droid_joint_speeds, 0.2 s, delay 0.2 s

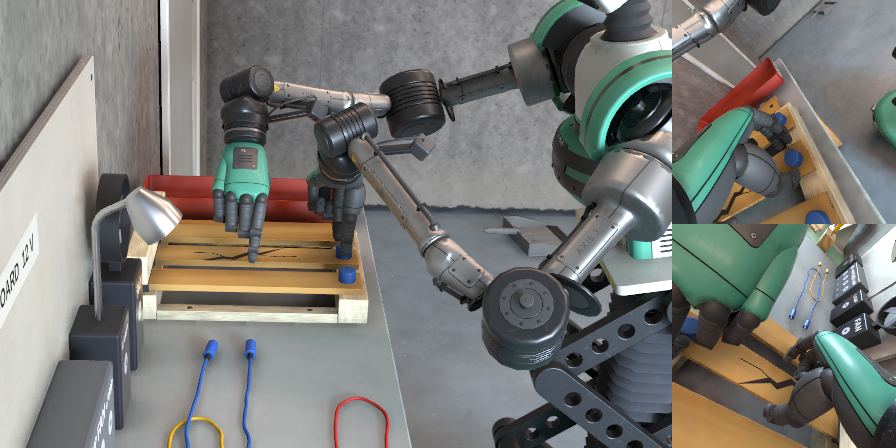R joints 77 6 -52 62 -101 82 130, 574 70 865, 0 0 -100, -6 100 0, 41, tips 15 9 124, 15 85 126, 6 44 74, -10 40 66, -22 39 60. L joints 53 37 -37 114 80 -87 -31, 445 63 874, 0 0 -100, -6 100 0, 35, tips 15 -22 124, 24 -72 125, 6 -71 125, -10 -40 66, -22 -39 60. Torso joints 184. Base. Camera 473 1411 1464, -1 -92 -39, -100 -1 5

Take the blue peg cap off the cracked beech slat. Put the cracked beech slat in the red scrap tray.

[-0.02, -0.01, -0.01, -0.02, 0.00, -0.02, -0.03, 0.67, 0.000, 0.007, 0.000, 0.000, -0.015, 0.000, 0.000, 0.000, 0.000, 0.000, 0.000, 0.000, 0.000, 0.000, 0.000, -0.02, 0.01, -0.01, -0.01, -0.01, 0.02, -0.02, 0.80, 0.000, -0.014, 0.000, 0.000, 0.012, 0.000, 0.000, 0.016, 0.000, 0.000, 0.000, 0.000, 0.000, 0.000, 0.000, 0.000, 0.000, 0.000, 0.00]
